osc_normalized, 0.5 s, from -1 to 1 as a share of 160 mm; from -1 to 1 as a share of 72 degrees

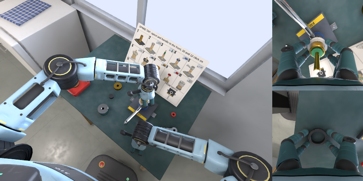R 322 -90 16, 0 0 -100, 99 15 0, 46, tips 19 -31 131, 19 31 131, -19 30 131, -19 -31 131. L 512 -27 90, -1 0 -100, 74 68 0, 37, tips 19 26 131, 19 -27 131, -19 -27 131, -19 26 131. Base. Camera 193 -96 757, 46 17 -87, 43 -90 5

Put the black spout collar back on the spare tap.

[0.000, 0.000, 0.000, 0.000, 0.000, 0.000, 0.18, 0.000, 0.000, 0.000, 0.000, 0.000, 0.000, 0.000, 0.000, 0.000, 0.000, 0.000, 0.000, -0.001, -0.001, -0.006, 0.000, 0.000, 0.000, 0.60, 0.000, 0.000, 0.000, 0.000, 0.000, 0.000, 0.000, 0.000, 0.000, 0.000, 0.000, 0.000, 0.000, 0.000, 0.000]
